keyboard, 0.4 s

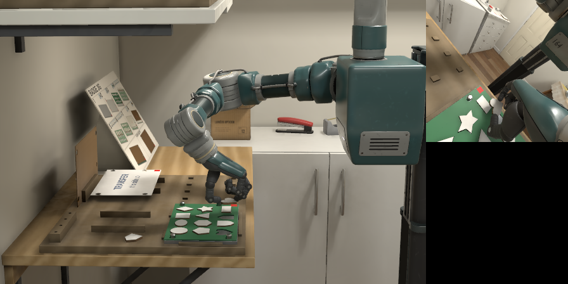R 31 519 1593, 0 100 0, 96 0 27, 19, tips 17 23 107, 17 69 108, 7 44 66, -10 42 59, -21 40 53. Base. Camera 571, 0 23 97, 100 1 0

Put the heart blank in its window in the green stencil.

> a10 f4 s99 q21 x15 thumb 0 2 -1 index 1 -2 -1 middle 0 0 -2 ring 0 1 -2 little 0 1 -1
